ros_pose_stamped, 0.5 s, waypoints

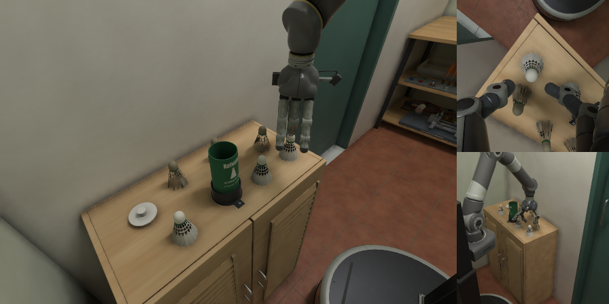R 538 -51 125, 0 0 -100, -34 94 0, 46, tips 0 -40 176, 30 118 163, 0 29 177, -30 118 163. Camera 375 523 515, 43 -63 -65, -85 -53 -6
pose: {position: {x: 0.5383, y: -0.0514, z: 0.1251}, orientation: {x: 0.171, y: -0.985, z: 0.002, w: 0.000}}
gripper: {position: 0.0462}
thumb: {thumb_x: 0.0000, thumb_y: -0.0402, thumb_z: 0.1757}
index: {index_x: 0.0303, index_y: 0.1181, index_z: 0.1627}
middle: {middle_x: 0.0000, middle_y: 0.0293, middle_z: 0.1768}
ring: {ring_x: -0.0303, ring_y: 0.1181, ring_z: 0.1626}

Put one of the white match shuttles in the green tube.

pose: {position: {x: 0.5368, y: -0.0532, z: 0.1060}, orientation: {x: 0.171, y: -0.985, z: 0.002, w: -0.001}}
gripper: {position: 0.0266}
thumb: {thumb_x: 0.0000, thumb_y: -0.0264, thumb_z: 0.1756}
index: {index_x: 0.0303, index_y: 0.1249, index_z: 0.1571}
middle: {middle_x: 0.0000, middle_y: 0.0206, middle_z: 0.1774}
ring: {ring_x: -0.0303, ring_y: 0.1249, ring_z: 0.1571}
